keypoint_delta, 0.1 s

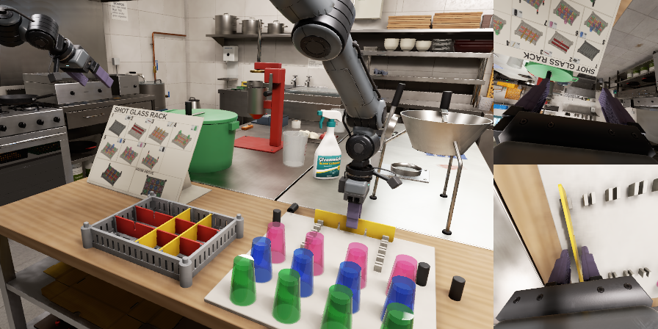R 295 413 811, 1 100 0, -47 0 -89, 24. L -475 91 1095, 30 64 71, -92 0 38, 94. Base. Camera 1307, 1 31 95, 100 -3 0

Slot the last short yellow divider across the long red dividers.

R500500499490500479512500521 L500500500 B500500500
